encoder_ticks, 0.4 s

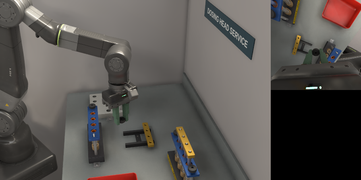R joints 49 22 82 0 76 -133, 308 -383 159, 0 0 -100, -99 11 0, 24. Torso joints 383. Camera -255 -1082 809, 58 64 -51, 73 -68 -2
2605,2297,2985,2050,2908,540,24,383

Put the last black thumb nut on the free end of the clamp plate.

2657,2200,3104,2049,2887,177,0,383
